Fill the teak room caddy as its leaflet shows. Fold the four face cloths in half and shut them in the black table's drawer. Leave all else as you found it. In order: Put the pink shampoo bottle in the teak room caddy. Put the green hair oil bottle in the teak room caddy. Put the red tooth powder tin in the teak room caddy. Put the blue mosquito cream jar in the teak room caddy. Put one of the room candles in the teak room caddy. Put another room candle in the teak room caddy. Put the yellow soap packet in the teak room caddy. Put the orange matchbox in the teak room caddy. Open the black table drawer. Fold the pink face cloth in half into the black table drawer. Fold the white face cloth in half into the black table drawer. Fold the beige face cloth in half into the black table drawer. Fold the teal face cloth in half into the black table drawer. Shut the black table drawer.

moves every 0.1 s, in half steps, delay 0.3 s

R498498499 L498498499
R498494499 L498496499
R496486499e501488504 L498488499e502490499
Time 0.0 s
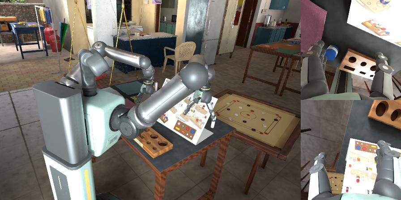C526 R572634485500600500414500551126t500425645i523574647m500574647r477574647e539555416 L501655548499600500586501449126t500576645i523426647m500426647r477426647e427568553

R496476501e503478503 L496476499e502478501
R496466501e503468503 L496466501e502468501
R498458499e501460504 L498458499e504462499
R498448499e497454505 L498448499e503454495
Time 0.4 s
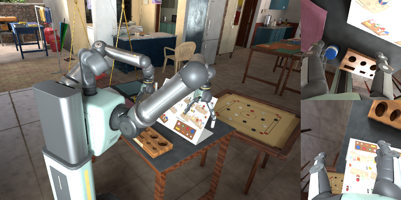C526 R572632485500600500414500551126t500425645i523574647m500574647r477574647e539554416 L501653548499600500586501449126t500576645i523426647m500426647r477426647e427567553

R498446499e497454505 L498446499e501454496
R498452499e499458504 L498452499e502460499
R498456499e501460504 L498458499e504462499
R498458499e501460504 L498460501e504462499
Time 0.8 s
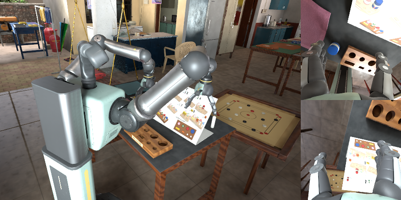C526 R572623485500600500414500551126t500425645i523574647m500574647r477574647e539546416 L501643548499600500586501449126t500576645i523426647m500426647r477426647e426558552

R496460501e503460503 L498460501e502462499
R496458499e503460503 L496458499e502460499
R496456499e501458504 L496458499e502460499
R498458499e503458503 L496458499e504462501
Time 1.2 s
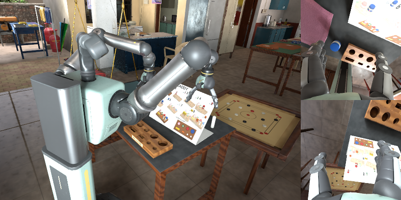C526 R572614485500600500414500551126t500425645i523574647m500574647r477574647e538537416 L501634548499600500586501449126t500576645i523426647m500426647r477426647e426549552

R498454499e502458506 L498456499e504460499
R498458499e503460503 L498458499e504460499
R496456499e501458504 L498458499e504460499
R496458499e503460503 L496458499e502460499
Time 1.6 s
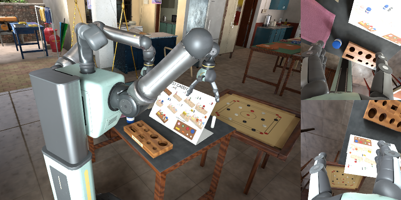C526 R572605485500600500414500551126t500425645i523574647m500574647r477574647e539528416 L501625548499600500586501449126t500576645i523426647m500426647r477426647e426540552

R496458501e503460505 L496458499e502460499
R498458499e502458506 L498458499e504460499
R498456499e501458504 L498458501e504462499
R496458499e503460503 L496460501e504462499
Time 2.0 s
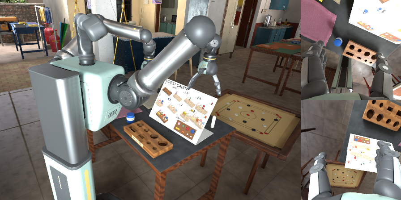C526 R572594485500600500414500551126t500425645i523574647m500574647r477574647e539516416 L501614548499600500586501449126t500576645i523426647m500426647r477426647e426528552

R496464499e505462503 L496464499e503464503
R496474499e509470502 L498474499e505472505
R498486499e507484502 L498486499e505486503
Le504498499
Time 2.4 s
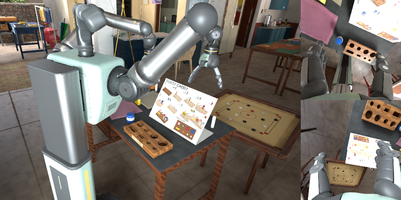C526 R572586485500600500414500551126t500425645i523574647m500574647r477574647e539507416 L501606548499600500586501449126t500576645i523426647m500426647r477426647e426520553

hold
hold
hold
hold
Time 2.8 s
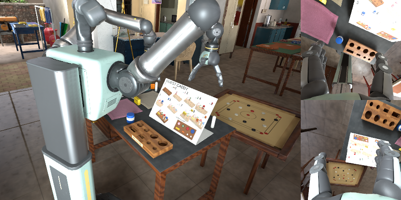C526 R572585485500600500414500551126t500425645i523574647m500574647r477574647e540506416 L501605548499600500586501449126t500576645i523426647m500426647r477426647e427518553

B500501498
B500503491
B501507483
B502511474
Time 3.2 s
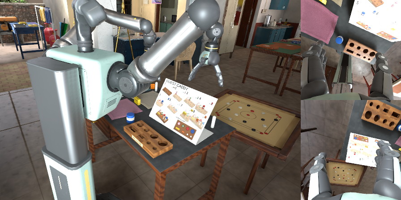C526 R572584485500600500414500551126t500425645i523574647m500574647r477574647e539506416 L501605548499600500586501448126t500576645i523426647m500426647r477426647e427518553

B502514466
B502517458
B502519451
B503522444
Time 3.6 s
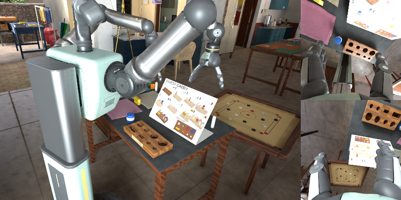C526 R571585478500600500417500556126t500425645i523574647m500574647r477574647e535505412 L504605545499600500582501443126t500576645i523426647m500426647r477426647e429518555

B504524438
B505527432
R497498503 B505528428
B505530424
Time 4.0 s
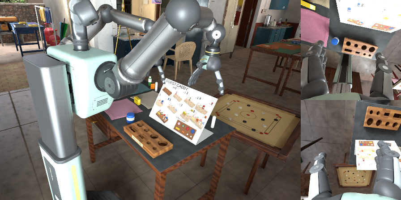C526 R566584461500600500427500568126t500425645i523574647m500574647r477574647e522505402 L511605538499600500573501431126t500576645i523426647m500426647r477426647e438518558

B505531421
B506532418
B506532418
B505532420
